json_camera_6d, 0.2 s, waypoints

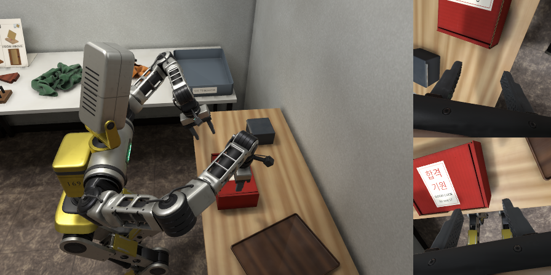R 105 144 1019, -3 61 79, 10 79 -60, 60. L -7 -16 1204, 37 66 66, -92 34 17, 60. Base. Camera 993, 1 -74 -67
{"right": {"position": [0.105, 0.144, 1.019], "rotation": [0.994, -0.064, 0.088, 0.104, 0.790, -0.604], "gripper": 0.060}, "left": {"position": [-0.007, -0.016, 1.204], "rotation": [0.115, 0.667, -0.736, -0.924, 0.345, 0.168], "gripper": 0.060}, "base": [0.000, 0.000, 0.000]}

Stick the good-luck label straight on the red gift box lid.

{"right": {"position": [0.105, 0.145, 1.020], "rotation": [0.994, -0.063, 0.088, 0.104, 0.788, -0.606], "gripper": 0.060}, "left": {"position": [-0.007, -0.018, 1.205], "rotation": [0.114, 0.667, -0.736, -0.924, 0.343, 0.168], "gripper": 0.060}, "base": [0.000, 0.000, 0.000]}
